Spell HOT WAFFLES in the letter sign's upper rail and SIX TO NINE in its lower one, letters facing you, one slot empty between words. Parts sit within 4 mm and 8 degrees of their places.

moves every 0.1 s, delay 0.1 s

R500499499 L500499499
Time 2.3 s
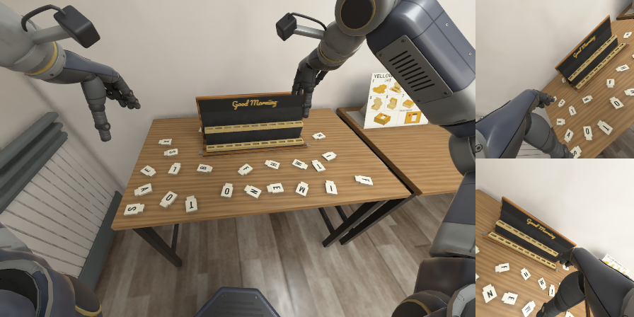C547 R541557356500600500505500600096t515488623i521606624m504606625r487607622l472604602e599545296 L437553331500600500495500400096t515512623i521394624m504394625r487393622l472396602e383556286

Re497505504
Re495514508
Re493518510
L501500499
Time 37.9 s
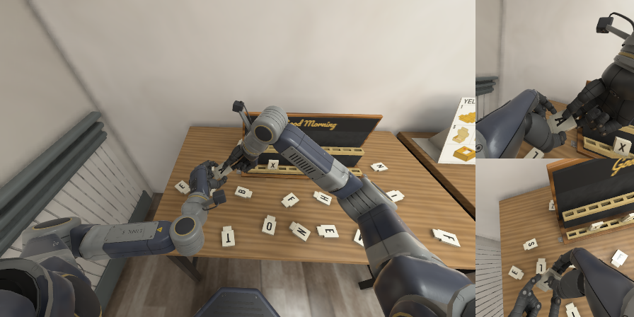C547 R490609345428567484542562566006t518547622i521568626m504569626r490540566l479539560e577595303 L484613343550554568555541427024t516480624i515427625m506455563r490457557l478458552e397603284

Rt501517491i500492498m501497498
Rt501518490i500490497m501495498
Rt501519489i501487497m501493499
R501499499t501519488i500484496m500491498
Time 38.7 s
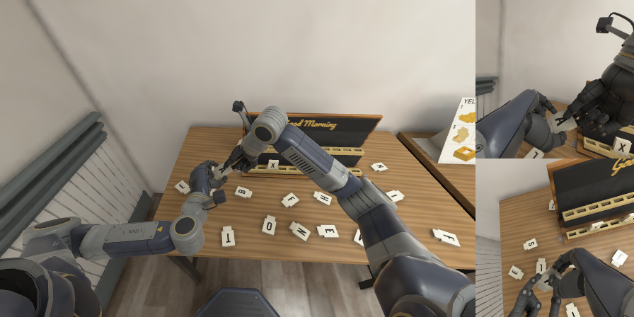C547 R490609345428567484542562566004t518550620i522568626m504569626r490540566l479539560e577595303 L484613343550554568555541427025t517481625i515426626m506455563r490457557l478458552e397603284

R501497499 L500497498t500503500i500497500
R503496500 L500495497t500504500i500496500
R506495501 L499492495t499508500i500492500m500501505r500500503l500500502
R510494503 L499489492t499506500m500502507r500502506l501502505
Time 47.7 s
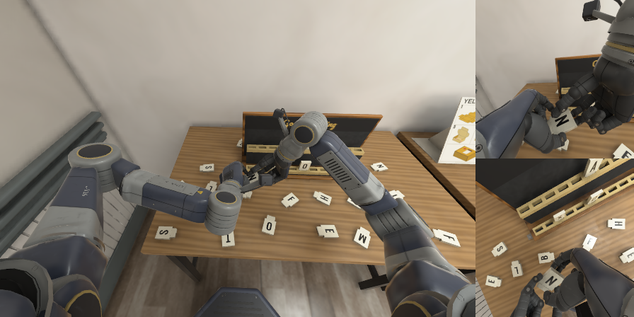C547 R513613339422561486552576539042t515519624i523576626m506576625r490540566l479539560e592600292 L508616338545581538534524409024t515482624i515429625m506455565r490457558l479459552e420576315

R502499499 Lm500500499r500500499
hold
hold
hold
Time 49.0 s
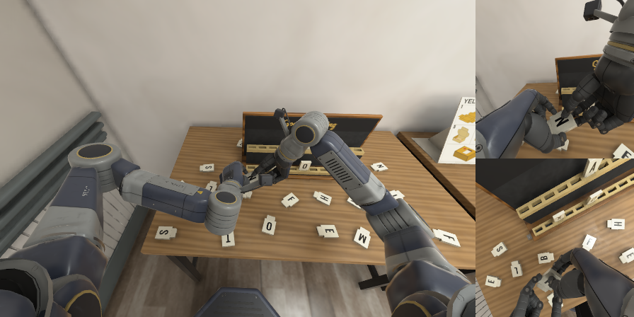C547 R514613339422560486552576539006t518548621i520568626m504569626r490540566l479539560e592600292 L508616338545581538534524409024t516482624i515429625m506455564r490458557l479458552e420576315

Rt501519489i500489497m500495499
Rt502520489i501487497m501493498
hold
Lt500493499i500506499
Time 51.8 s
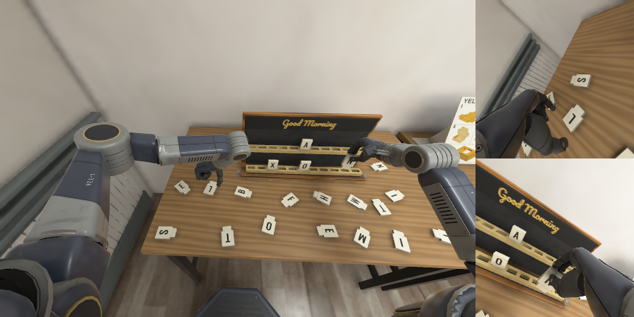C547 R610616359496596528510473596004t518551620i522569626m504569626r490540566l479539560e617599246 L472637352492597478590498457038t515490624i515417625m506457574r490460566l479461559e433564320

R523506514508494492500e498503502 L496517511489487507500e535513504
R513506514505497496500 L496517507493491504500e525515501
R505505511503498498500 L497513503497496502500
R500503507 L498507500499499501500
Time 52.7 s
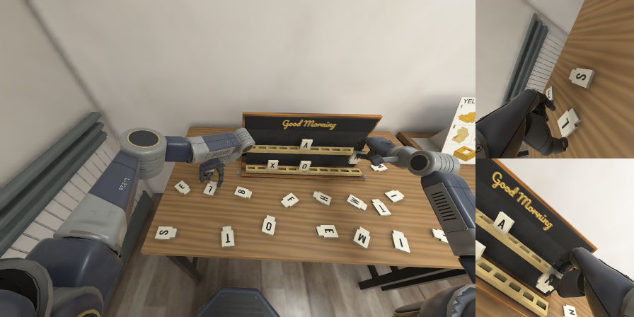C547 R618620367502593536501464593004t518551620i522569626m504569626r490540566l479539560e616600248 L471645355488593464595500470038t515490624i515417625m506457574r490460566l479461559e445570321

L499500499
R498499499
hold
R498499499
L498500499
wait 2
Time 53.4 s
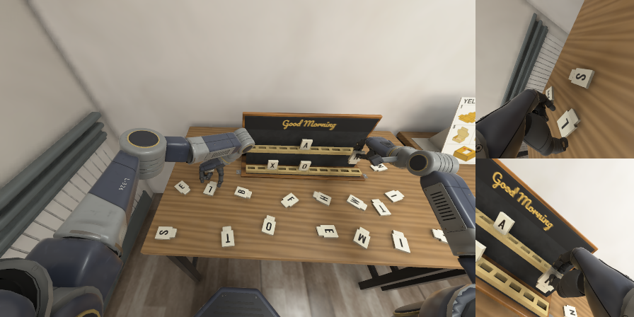C547 R618620367502593536501464593004t518551620i522569626m504569626r490540566l479539560e616600248 L471645355489593464595500470038t515490624i515417625m506457574r490460566l479461559e445570321

R498503500502500500500 L499502499
R498508500503500499500 L499505499
R498516500503500499500 L499507499
R498522500503500500500 L499509499
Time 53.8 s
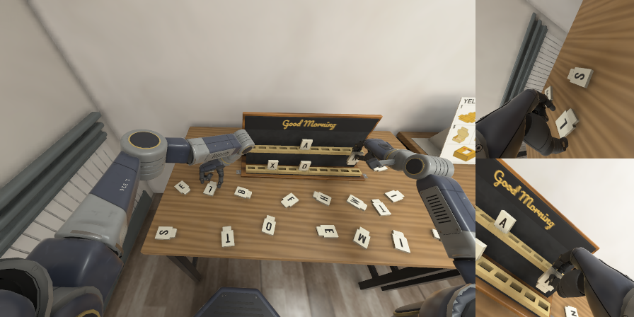C547 R617624367503592539500461592004t518551620i522569626m504569626r490540566l479539560e614604247 L471647355489593464596500470038t515490624i515417625m506457574r490460566l479461559e445572321

R499523500 L499510499
R500521500501500499500 L499510498
R499518499 L499508499
R499515499e498504500 L499506499
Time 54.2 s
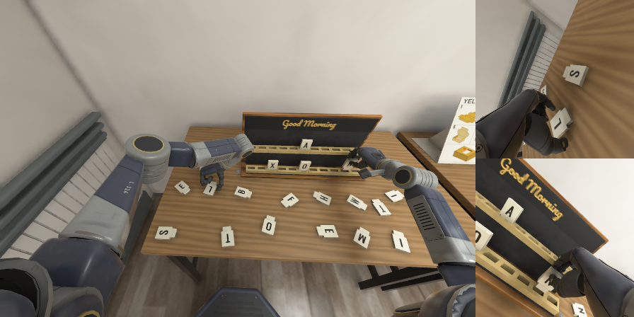C547 R617634368503591540500460591004t518551620i522569626m504569626r490540566l479539560e610609246 L471652355489593464596500470038t515490624i515417625m506457574r490460566l479461559e446574320

R499511499 L499504499
R499509499 L499502499
R499505499 L499502498t501499500
R499501499
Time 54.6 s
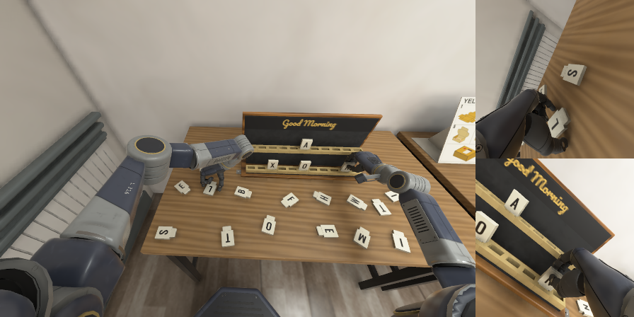C547 R617638368503591541500459591003t518551620i522570626m504569626r490540566l479539560e609610246 L471653356489593464596500470038t514490624i515417625m506457574r490460566l479461559e447575320

Rt497500500i498494499m500497498
Rt496500500i498490498m500495497 Li500499500
Rt497500499i498491498m500495497 Lt501496500i500504500
Rt500502499i501498499m500499500 Lt501488500i500512500
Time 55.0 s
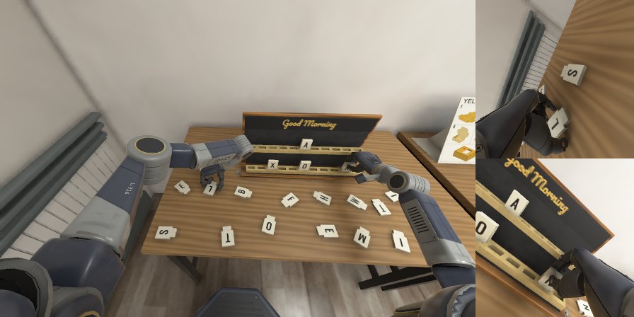C547 R617638368503591541500459591005t517548621i520568626m504568625r490540566l479539560e609610246 L471653356489593464596500470038t514490624i515417625m506457574r490460566l479461559e447575320

Rt501502499i501502500m500502501
R499500499t501500499i501504500m500503501 Lt501489500i501505500
R499497500t501498500i501503500m500504500 L499502499t502497500i501505500
R499491500t500496500i500504500m500504500 Lt502497500
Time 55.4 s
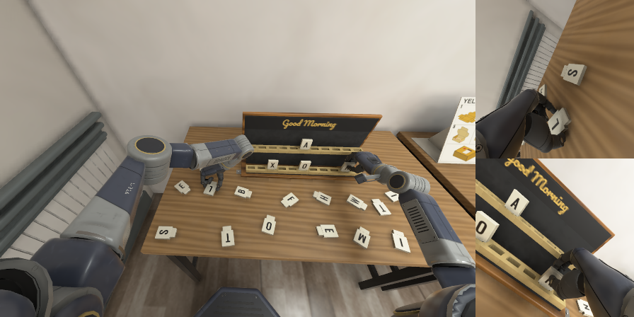C547 R617638368503591541500459591009t518548620i521573626m504572626r490540566l479539560e609609246 L471652355489593464596500470025t513481625i514425626m506457574r490460566l479461559e447575320

R499485499t498477504i501510500m501510500 Lt502499500i501503500
R499482499t498475504i501506500m502506500 Lt502492499i501509499m500500499r500500499l500500499
R499482499t498479502i502500499m502501499 Lt502485497i502515497m500500497r500500497l501500497
R496487499499500501500i501495499m501496499 Lt503482496i503519495m500500497
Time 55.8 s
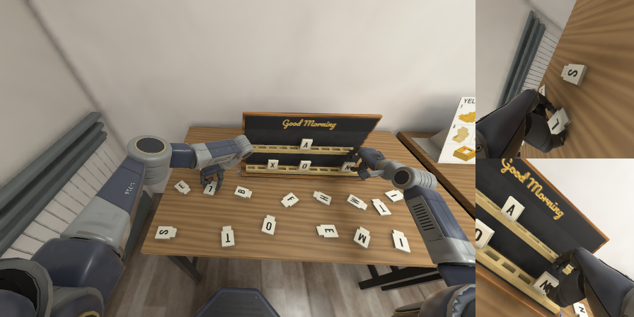C547 R617631368503591541500459591040t516524624i523579626m505579626r490540566l479539560e611607247 L471652356488593464596501470023t514480624i514427626m506457573r490460564l479461558e447575320

R495493499t499495501i501496500 L499500498m500500497r500500497l501499497
R492496499498500501500t499497501 L499493498t503482496i503519495m500500497r500500497
R489496498496500501500m501499500 L500485499t502482496i502518496m500500497r500500497l500500498
R486496497495499502500e505491506 L500479498499502499500t501487498i501513498m500500497r500500497l500500498e495486502
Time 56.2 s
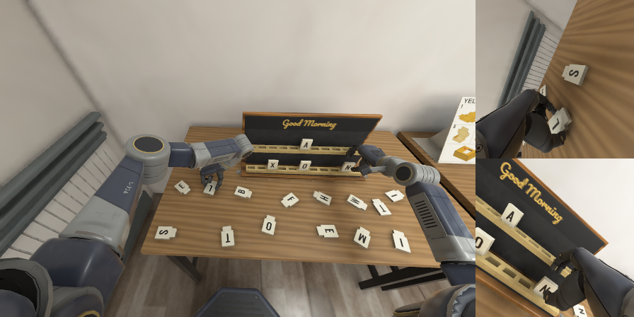C547 R614629367501593537501463593042t515519625i524575626m506576625r490540566l479539560e612606247 L471649355488593464595500470022t515480624i515428625m506457569r490460561l479460555e446573320

R483496497494499503500 L500478497498505497500t500492499i500508499m500500497l500500498e493483502
R480495497493499503500 L502484495497508496500m500500497r500499498l500499498
R478495497492499503500 L503490494495511496500l500499498
R474495496490499504500 L505491493493514494500m500499498r499499499
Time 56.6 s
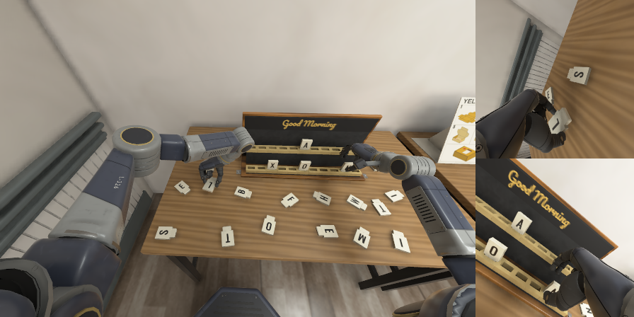C547 R606628366496596527501473596042t515519625i524575626m507575625r490540566l479539560e614602251 L472643353488591461591494459023t515480624i514428626m507457565r491459558l479459552e442568321

R471494496489499505500 L506490492493517493500
R468493496488498505500 L507489491492521492500r499499499
R466492495487498505500e504483523 L509488490490524492500
R465493495486499506500e502482525 L511487489490527492500e491489499
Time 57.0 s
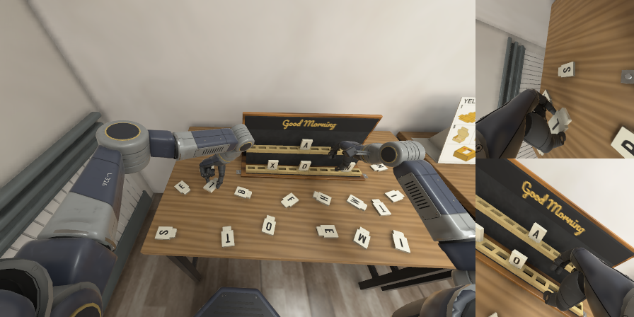C547 R592625364488599508500491600042t515519625i524575626m507575625r490540566l479539560e615596259 L476638349485587453572477435024t514480624i514428626m506456564r490458557l478459552e437564321

R464493495486499506500e499484526 L512486488489530491500e490487499
R463493495486498506500e496486528 L514485487489533491500e491489499
R463493495486498506500e493487529 L515485488490535492500e493492498
R463493495486498506500e491488529 L515485488490536493500e496493500
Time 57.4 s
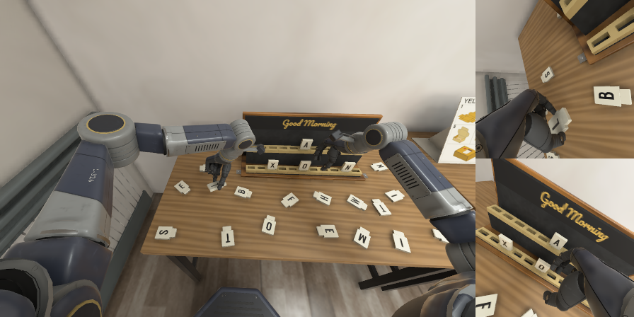C547 R576623361479597487498513599042t515519625i524575626m507575625r490540566l479539560e614590271 L482631344470582450529458414024t514480624i514428626m506456564r490458557l478459552e433559320

R463493495486498506500e489488529 L516486488491536494500e497493499
R463494495486498506500 L516487488493536495500e498493499
R463494495486499506500 L516487489495536496500
R463494495486499506500 L516488490497537497500t499491499i502509499
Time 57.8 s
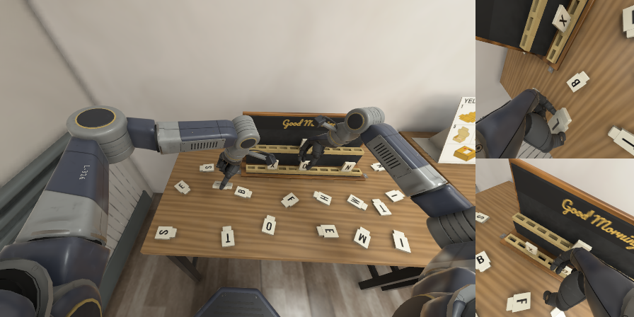C547 R559620358470589465493534594042t515519625i524575626m507575625r490540566l479539560e609585283 L489625340451579464477448418024t514480624i514428626m506456564r490458557l478459552e432555319

R463494495486498506500 L516489491498537497500
R463494495486498506500 L516490491500537498500r500499500e502495500
R463494494486499506500 L516490491501537499500i501509498e499491499
R464494494487499506500 L515491491503538499500e499495499
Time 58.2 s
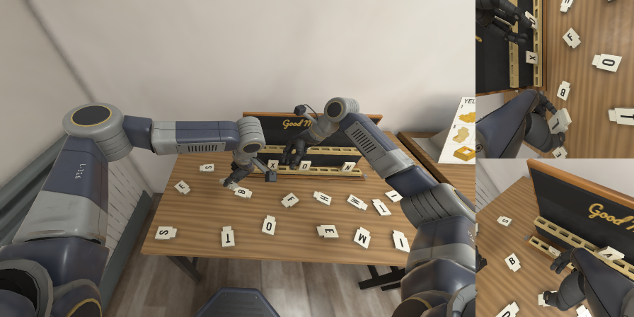C547 R542617356464576446487553584042t515519625i524575626m507575625r490540566l479539560e600584293 L496621337441580495434449445023t513480625i515428626m506456564r490457557l478459552e432553319

R465495495487498505500 L515492492505538499500t501492498i501508498e497499499
R468495495488498505500 L514493494506535499500t502491498i501509498e496499499
R470496495489499505500 L512495495506532499500t502490498i501510498e493498498
R474497495490499504500 L511496496506529499500t501486497i501514497e492499498
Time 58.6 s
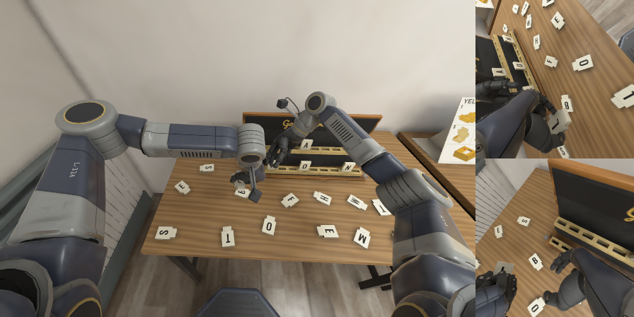C547 R528615353459561432480566572042t515519625i524575626m507575625r490540566l479539560e591582301 L503618336450580533414452483023t514480624i515428625m506456564r490457557l478459552e430552318

R477497496491499504500 L509497497506526499500t501483497i501516496r500500499e492501498
R480497497493500503500 L508497498506523499500t501485497i501515497m500499499l500499499
R482498496494500503500 L506498498506519499500t501491499i501509499
R485498496495499502500 L505499498505515499500t501492499
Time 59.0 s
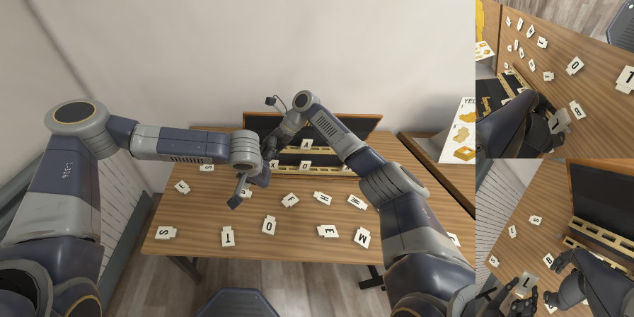C547 R519613352457551425476573563042t515519625i524575626m507575625r490540566l479539560e584582305 L508616337467576556412454511023t514480624i514428626m506455563r490457556l478458551e427552318

R488499495496499502500 L504499499503512499500
R490500492497500502500 L503499499502508499500i501509498m500501501l500500501
R491501487498500501500 L501499499502504500500i501508498
R493502484e505505496 L500500499501502500500t501492499r500500501l501501501
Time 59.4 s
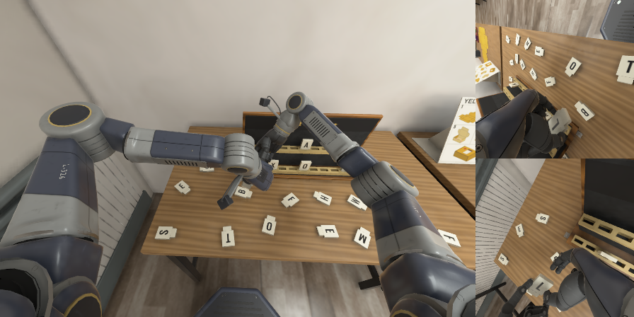C547 R514613349457546422473576559042t515519625i524575626m507575625r490540566l479539560e582584305 L509616337475574563414454520024t514480624i515428625m506455564r490457556l478458551e425553317

R494502484e507504495 Lt501491499m500500501
R496502487
R497501491
R499500496 L500499499i501509499m500500499
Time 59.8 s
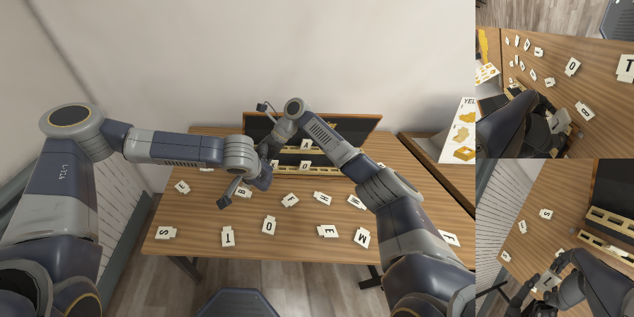C547 R512614343457546422473576559042t515519625i524575626m507575625r490540566l479539560e585587303 L509616337476574563414454521024t514480624i515428625m506455564r490458557l479459552e425553317

Lr500500499
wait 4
Lt500492499i501508499m500500501
R500500498 Lt500493499r500500501
Ll500500501
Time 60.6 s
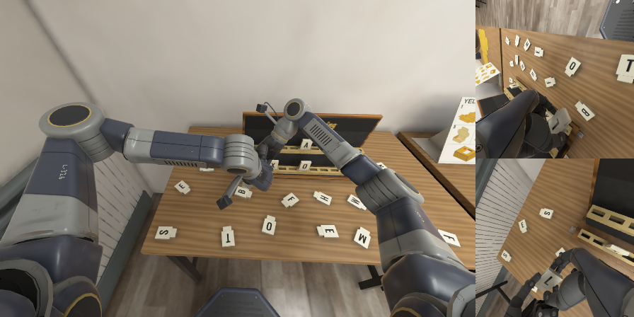C547 R512614343457546422473576559042t515519625i524575626m507575625r490540566l479539560e585587303 L509616337476574563414454521024t514480624i515428626m506456564r490458557l479459552e425553317

Li501507499m500500501
R500499499 Lt500494499i501506499m500500502r500500501
Ll501500501
Rt502516500i497491500m497492500 Lt501495499m500500502r500501502
Rt503525497 Lt501494499l500501501
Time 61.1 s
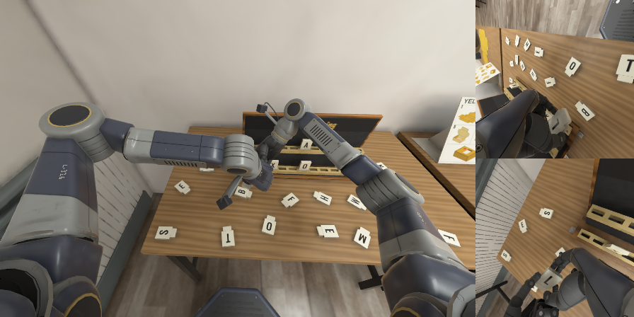C547 R512614343457546422473576559041t515519625i524575626m506575625r490540566l479539560e585587303 L509616337476574563414454521024t513481624i515428626m506456566r490458559l479459553e425553317

Rt503526496 Lt501492499i501507498
Rt502518496m500498500 Lt501491499i501508498m500500499r500499499
Ri500497499 Lm500500498r500499498l500499499
Rt501508497i500496499 Li501509499m500500498r500499498
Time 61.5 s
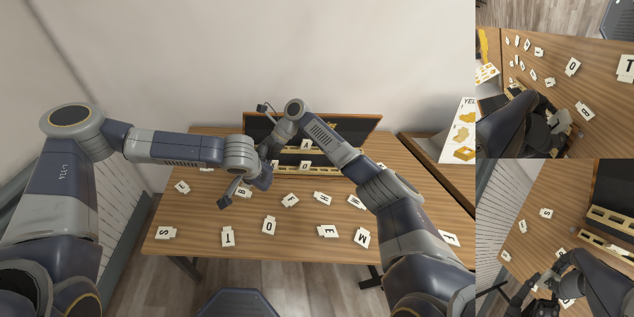C547 R512614343457546422473576559007t518546622i521568626m504568625r490540566l479539560e585587303 L509616337476574563414454521024t514480624i515428625m506456566r490458559l478460554e425553317

Rt501512495i500494498m500498500 Lm500500498l501499498
Rt501515493i500493498m500497500 Lr500500499
Rt501517491i500491497m500496499
Rt501518489i500489497m500494498
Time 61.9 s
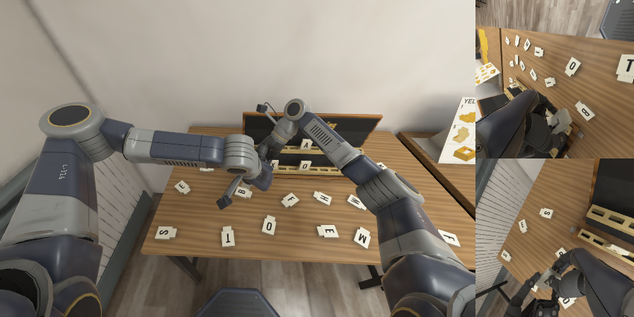C547 R512614343457546422473576559005t518549621i521568626m504569626r490540566l479539560e585587303 L509616337476574563414454521024t514481624i515428626m506456564r490458557l479459552e425553317

Rt501519488i500486496m500492496
hold
hold
Lt501496499i500504499
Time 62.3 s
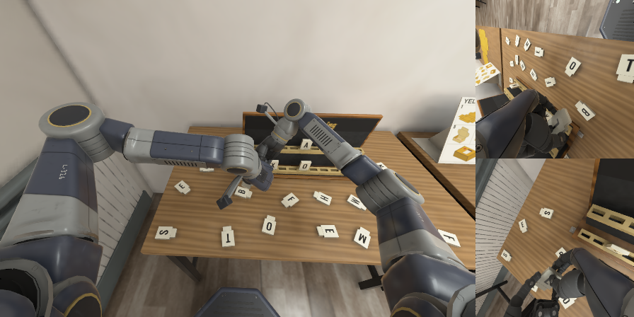C547 R512614343457546422473576559004t518550620i522568625m504569625r490540566l479539560e585587303 L509616337476574563414454521024t513481624i515428626m506456564r490458557l479459552e425553317

R500498500 L499499498t499500500i501500500
L499498498t500501500i500499500
R500497500 L500497499t500503500i500497500
R501497502 L501495498t501504500i500496500
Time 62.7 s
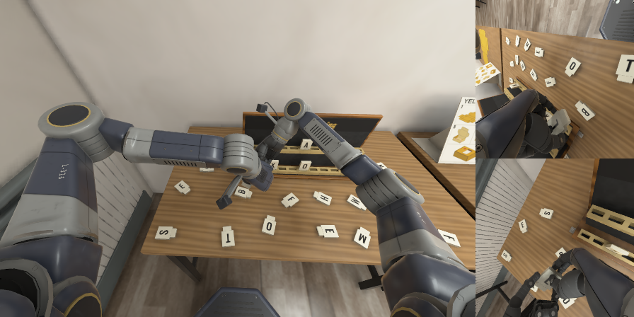C547 R512614343457546422473576559004t518550620i522569626m504569625r490540566l479539560e585586303 L509616337476574563414454521027t513483624i515426626m506456564r490458557l479459552e425553317

R502497505 L503492496t501507500i500492500m500501503r500500502l500501502
R504497509 L505488495t501506500i500492500m500501506l500501503
R506496511 L506487495t501504500m500500506r500503504
R510496510503500499500 L507490496500502499500m500500506r500503504l501502503e505493500
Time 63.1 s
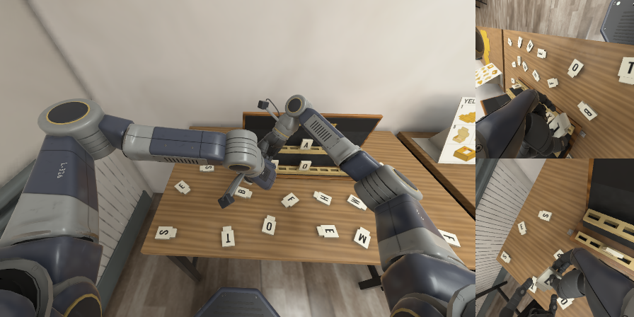C547 R514613348457545422473576559004t518550620i522569626m504569625r490540566l479539560e583584305 L511611335476574563414454521037t514489624i515417626m506457570r490459560l478460554e426551317

R516496509507501497500 L509495497499504498500r500502504l501502503e504497500
R526494508511502495500 L511501498498505497500t501500500m500500503e502508502
R536492508515502493500 L513506500497507496500r500500502l500500502e500513502
R547490511520502492500 L517510501495510495500
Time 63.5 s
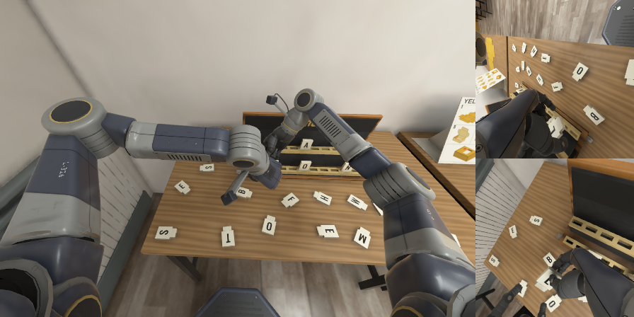C547 R526611352459561432480567571004t518550620i522569626m504569625r490540566l479539560e590581302 L517612335484576563414458529038t515490624i515417626m506456574r490461564l479462558e427552318

R555489513523502490500e534489479 L520513501495512494500r500499501
R561487515525502489500e536488473 L522516502495514492500r500499501l500500501
R564487515527503488500e534494469 L523519502494515492500
R564488515527503488500e531500466 L523519502494515492500l500499501
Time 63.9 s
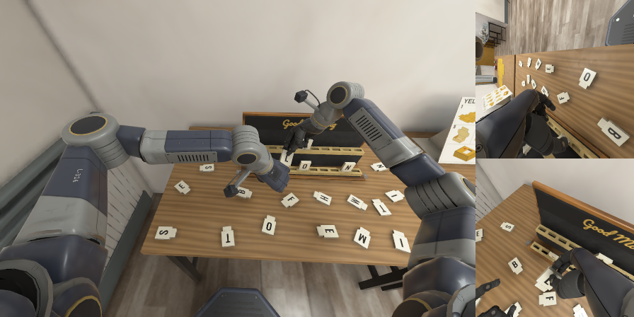C547 R553607360470587462492537592003t518550620i522569626m504569625r490540566l479539560e606578290 L527619336505583556419471550038t515490624i515417626m506456574r490460565l479462559e429563319

R564488515527503488500e527504464 L523520502494514492500
R564489515527503488500e523508463 L523522502494514492500
R562490514527503489500e518513463 L523522503494515491500
R558491513526502489500e512517467 L522522503494514492500
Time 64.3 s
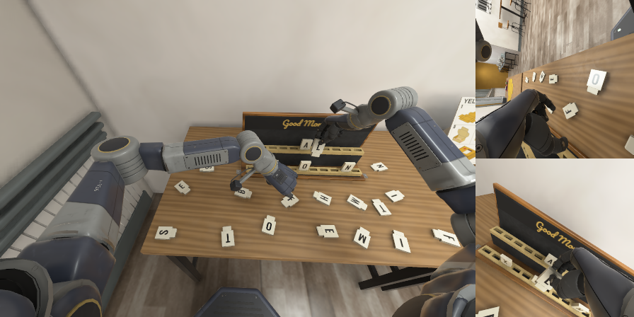C547 R582603369486599503500497600003t518550620i522569626m504569625r490540566l479539560e616581273 L539629337526586544429486569038t515490624i515417626m506456574r490460566l479461559e434578318

R552492512523502490500e507518472 L520522502495513493500
R543495512519502492500e502517480 L517522502496511494500
R533498513515502494500e499514489 L513521502497509495500
R521502515510502495500 L509519500498507496500
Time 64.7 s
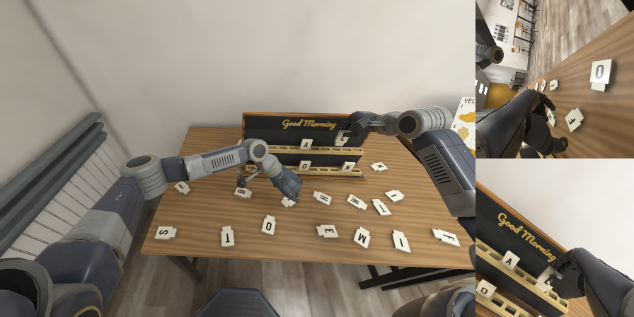C547 R603600376499595532500468595003t518550620i522569626m504569625r490540566l479539560e618588263 L547639338541586532441497581038t515490624i515417626m506456574r490460566l479461559e443589316

R512504515506501497500 L505517500499504497500
R505504512 L502512500
R501503507 L500507499500501500500
Rt497501500i499496500m500498500
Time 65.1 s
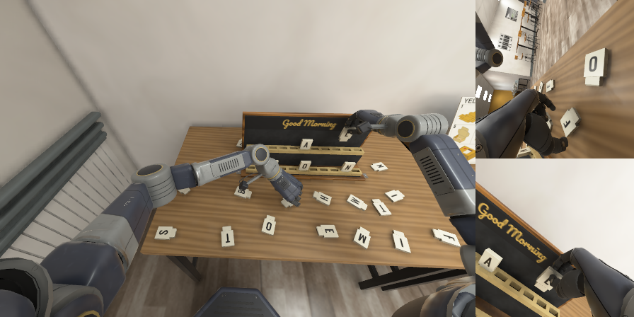C547 R607602382502593537500463593003t518550620i522569626m504569625r490540566l479539560e617589265 L549645338544585529445500583038t515490624i515417626m506456574r490460566l479461559e446593314

Ri498494500m501497501
R498499499t496503500i498491499m501495500 L499499499
Rt497507498i499489497m501493499
Rt499511496i500489497m501493498
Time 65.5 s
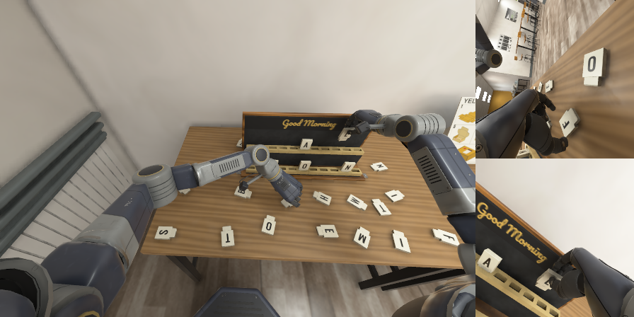C547 R607602382502593537500463593006t515546622i520566626m504568626r490540566l479539560e616589265 L549645338544585529445500583038t515490624i515417626m506456574r490460566l479461559e446593315

Rt501516493i501492497m500493497
R499498499
L499498499
R498498499
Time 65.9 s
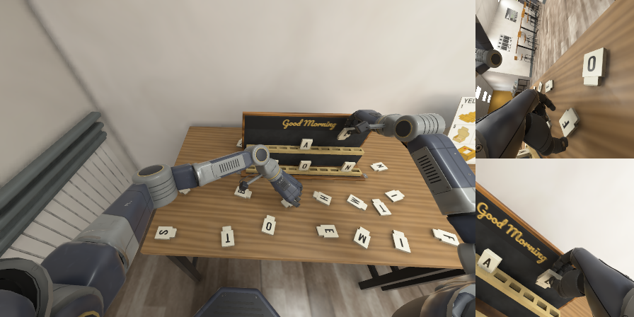C547 R607602382502593537500463593005t515547622i521566625m504568626r490540566l479539560e616589265 L549645338544585529445500583038t515490624i515417626m506456574r490460566l479461559e446593315

hold
Rt500507495i500499500m499499499
Rt501510492m499499498
R499501500497502500500t502513490i500497500m499498497 L499502499
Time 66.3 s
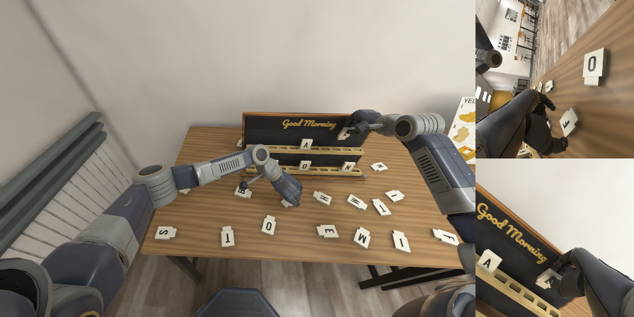C547 R607602382502593537500463593005t516549620i521569626m503569626r490540566l479539560e616589266 L549645338544585529445500583038t515490624i515417626m506456574r490460566l479461559e446593315

R498504501491506500500t502514490i500494499m500496497 L499507499
R497508502489508500500t502514493i500490498m501493498 L499511500
R498514502492507499500t501514496i500487497m502491499 L499513500
R499518500495504499500 L499513499
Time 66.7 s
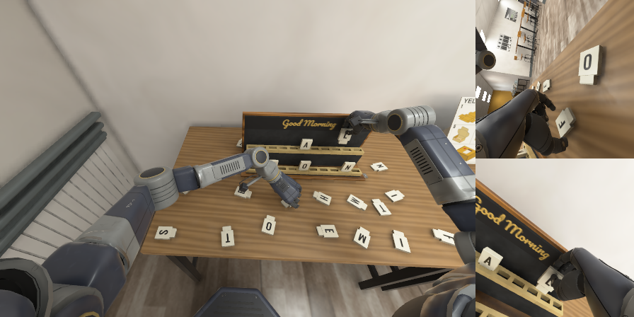C547 R607607383505597524510476597004t516551619i521570626m504570625r490540566l479539560e616586271 L549650338544585529445500583038t515490624i515417626m506456574r490460566l479461559e447595313

R499519499e497505502 L500510498
R499514499t499500500m499496499e498504501 L500505499
Rm499494498 L498502499
Rt499502497m499492497
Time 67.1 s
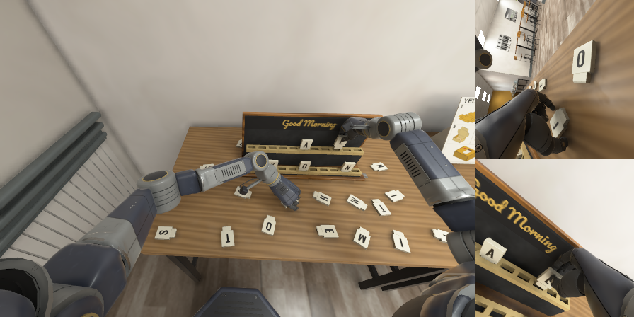C547 R607613383505597522511478597006t515546622i521566626m504568626r490540566l479539560e615588271 L550653338544585529445500583038t515490624i515416626m506456574r490460566l479461559e447597313

Rt501508494m499492497
R498499499t502514492m500494498 L499500499
Rt503519491i499503500m501496499
Rt504523490i499504500m502497500
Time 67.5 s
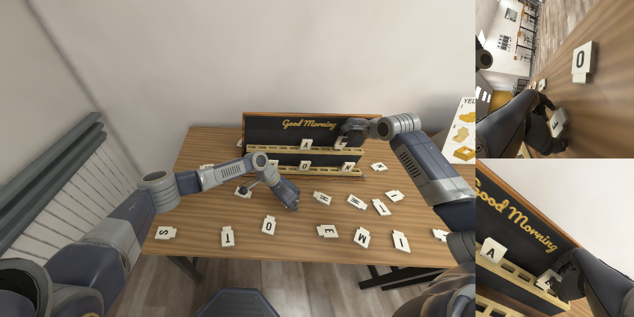C547 R606613383505597522511478597004t516548620i521567626m503566625r490540566l479539560e615588271 L550653338544585529445500583038t515490624i515416626m506456574r490460566l479461559e448597313

Rt503520492i499501499m503498500 Li501501499
Rt501518493i500493498
Rt500514494i500489497m501493497 Lt501500500
Rt498510496i500489498m499490496
